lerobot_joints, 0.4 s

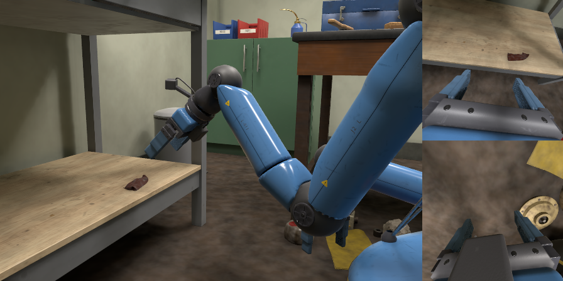R joints -41 18 84 0 -103 41, 432 90 157, 0 0 -100, 0 -100 0, 94. L joints 21 21 117 -14 -95 -167, 573 467 407, 53 47 -71, 66 -75 0, 94. Torso joints 16. Camera -259 666 590, 92 -35 -19, -36 -93 1
{"right_j1.pos": -40.9, "right_j2.pos": 18.1, "right_j3.pos": 84.5, "right_j4.pos": 0.0, "right_j5.pos": -102.6, "right_j6.pos": 40.9, "right_grip.pos": 100, "left_j1.pos": 21.4, "left_j2.pos": 20.6, "left_j3.pos": 117.4, "left_j4.pos": -14.2, "left_j5.pos": -94.7, "left_j6.pos": -166.7, "left_grip.pos": 100, "t1.pos": 16.5}

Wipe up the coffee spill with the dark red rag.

{"done": true}
